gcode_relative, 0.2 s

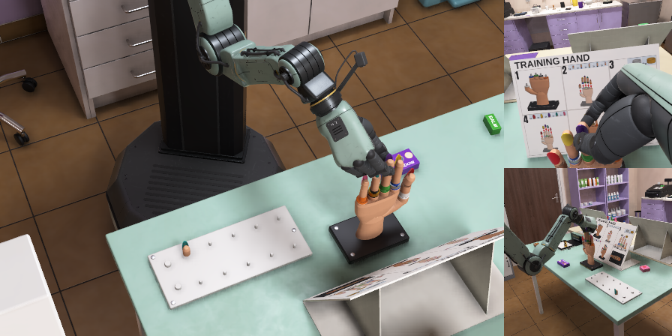R 517 502 256, -13 64 -76, 98 22 1, 2, tips 21 41 148, 21 71 150, 8 54 76, -13 51 68. Base. Camera 1562 367 1562, -60 -8 -79, -14 99 1

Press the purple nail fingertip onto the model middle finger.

G91 G1 X0.0 Y0.0 Z-0.7 A0.0 B0.0 C0.0 S0.0
